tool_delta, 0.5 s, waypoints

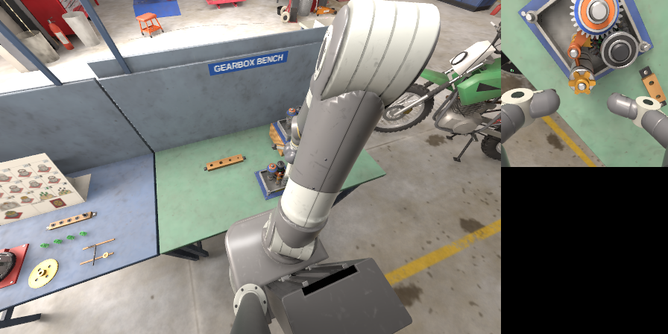R 191 705 446, 0 100 1, 29 -1 96, 45, tips 0 -36 161, 30 105 171, 0 33 164, -30 111 168. Base. Head -19 58. Camera 893, 0 84 54, 100 0 0

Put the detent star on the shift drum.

R566482422501500500525t500488514i500519486m500514513r500513489 B500500499 E501500
